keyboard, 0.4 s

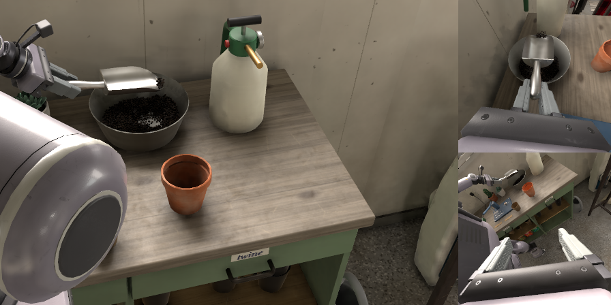R 86 626 333, -19 65 73, 96 28 0, 94. L -276 829 1058, 62 68 38, 35 19 -92, 21. Camera 1783, 4 69 73, 100 -6 0

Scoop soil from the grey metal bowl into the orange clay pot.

L> d13 r9 s31 k1 e5 j2 x21
